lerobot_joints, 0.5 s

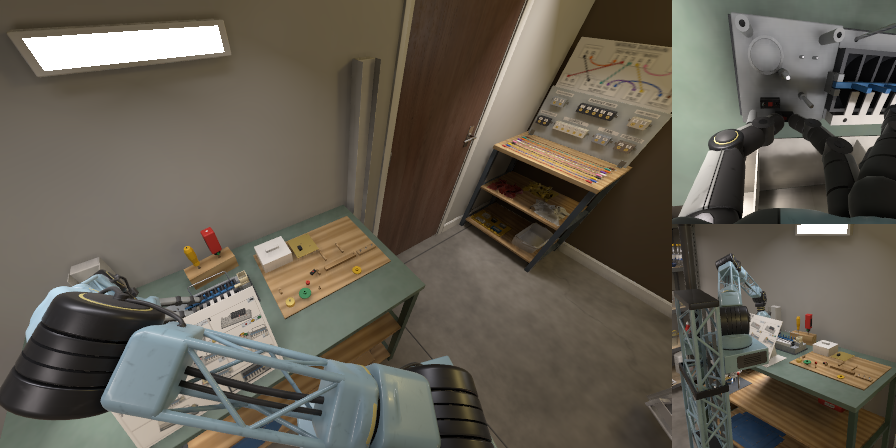R joints -74 63 -31 74 25 55 111, 525 645 81, 5 -14 -99, 34 -93 15, 5, tips 0 -12 174, 30 125 156, 0 16 180, -30 127 155. Torso joints 632. Base. Camera 20 184 928, 71 -17 -69, -24 -97 0
{"j1.pos": -73.9, "j2.pos": 62.9, "j3.pos": -31.1, "j4.pos": 73.8, "j5.pos": 25.5, "j6.pos": 55.4, "j7.pos": 111.0, "grip.pos": 3, "thumb_x.pos": 0.0, "thumb_y.pos": -11.9, "thumb_z.pos": 174.4, "index_x.pos": 30.3, "index_y.pos": 125.1, "index_z.pos": 156.3, "middle_x.pos": 0.0, "middle_y.pos": 16.3, "middle_z.pos": 179.6, "ring_x.pos": -30.3, "ring_y.pos": 127.1, "ring_z.pos": 154.7, "t1.pos": 631.6, "forward.pos": 0.0, "left.pos": 0.0, "turn_left.pos": 0.0}

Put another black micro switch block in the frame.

{"j1.pos": -74.0, "j2.pos": 63.0, "j3.pos": -31.1, "j4.pos": 73.7, "j5.pos": 25.4, "j6.pos": 55.5, "j7.pos": 111.1, "grip.pos": 1, "thumb_x.pos": 0.0, "thumb_y.pos": -3.3, "thumb_z.pos": 172.3, "index_x.pos": 30.3, "index_y.pos": 125.1, "index_z.pos": 156.2, "middle_x.pos": 0.0, "middle_y.pos": 21.3, "middle_z.pos": 179.5, "ring_x.pos": -30.3, "ring_y.pos": 127.8, "ring_z.pos": 153.9, "t1.pos": 631.6, "forward.pos": 0.0, "left.pos": 0.0, "turn_left.pos": 0.0}
